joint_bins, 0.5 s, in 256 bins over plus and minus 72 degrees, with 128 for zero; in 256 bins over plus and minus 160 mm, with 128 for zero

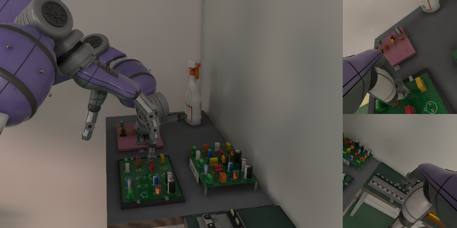R joints 158 65 -73 120 -88 100 -126, 459 -238 285, 0 0 -100, 100 0 0, 96, tips 15 -12 123, 21 106 124, 4 106 125, -13 107 122. L joints 148 14 -119 88 100 -106 162, 541 125 43, -1 4 -100, 12 -99 -4, 0, tips 15 -38 124, 16 -58 125, 7 -45 62, -10 -43 56. Torso joints 224. Base. Camera 467 -822 546, 14 92 -37, 99 -15 -1

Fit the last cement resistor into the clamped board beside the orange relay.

128 128 128 128 128 128 128 255 128 128 128 128 128 128 128 128 128 128 128 128 126 128 128 128 127 129 129 0 129 128 128 128 128 128 128 128 128 128 128 128 128 128 128 128
